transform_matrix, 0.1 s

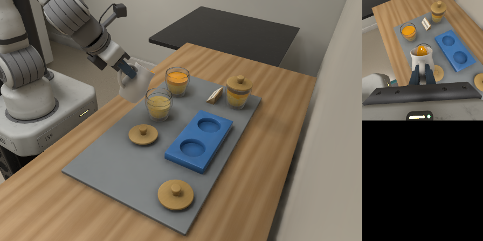R 414 82 1006, 20 57 -80, 94 -33 -1, 12. Camera 856 -452 1394, -36 69 -62, 86 50 6
matrix: 0.271 0.942 0.197 0.414 0.751 -0.335 0.569 0.082 0.602 -0.006 -0.798 1.006; gripper: 0.012

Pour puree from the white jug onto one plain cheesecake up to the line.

matrix: 0.295 0.942 0.159 0.417 0.828 -0.335 0.450 0.080 0.477 -0.001 -0.879 1.003; gripper: 0.000
